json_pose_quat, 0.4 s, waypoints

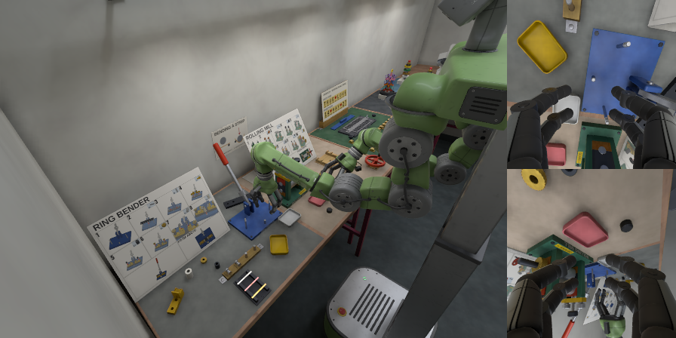R 375 7 111, 35 59 -73, -85 53 3, 39, tips 18 -28 147, 18 27 146, -18 27 146, -18 -28 146. L 479 303 110, -1 0 -100, 99 13 -1, 54, tips 19 34 147, 18 -35 146, -18 -34 146, -18 34 147. Base. Camera -63 849 841, 61 -55 -58, -71 -71 -7
{"right": {"position": [0.375, 0.007, 0.111], "rotation": [0.316, -0.445, 0.816, 0.191], "gripper": 0.039, "thumb": [0.018, -0.028, 0.147], "index": [0.018, 0.027, 0.146], "middle": [-0.018, 0.027, 0.146], "ring": [-0.018, -0.028, 0.146]}, "left": {"position": [0.479, 0.303, 0.110], "rotation": [0.002, -0.659, -0.752, 0.002], "gripper": 0.054, "thumb": [0.019, 0.034, 0.147], "index": [0.018, -0.035, 0.146], "middle": [-0.018, -0.034, 0.146], "ring": [-0.018, 0.034, 0.147]}, "base": [0.000, 0.000, 0.000]}

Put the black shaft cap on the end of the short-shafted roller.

{"right": {"position": [0.366, 0.022, 0.106], "rotation": [0.332, -0.461, 0.799, 0.194], "gripper": 0.040, "ring": [-0.018, -0.028, 0.147]}, "left": {"position": [0.480, 0.302, 0.111], "rotation": [0.002, -0.659, -0.752, 0.001], "index": [0.018, -0.036, 0.146], "ring": [-0.018, 0.035, 0.147]}}
